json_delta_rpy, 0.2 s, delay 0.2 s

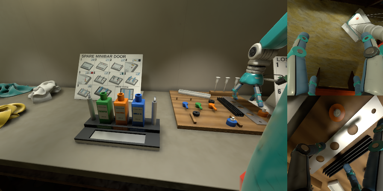R 141 -774 874, 1 0 -100, 79 61 1, 55, tips 0 -34 123, 95 0 110, 0 34 123, -94 0 111. L 347 300 1224, 0 0 -100, 0 -100 0, 126, tips 0 73 123, 73 0 123, 0 -73 123, -73 0 123. Base. Head -46 23. Camera 141 -66 1106, 64 -66 -39, -72 -70 0

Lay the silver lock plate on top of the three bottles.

{"right": {"position": {"x": -3.5, "y": -2.5, "z": -16.9}}}
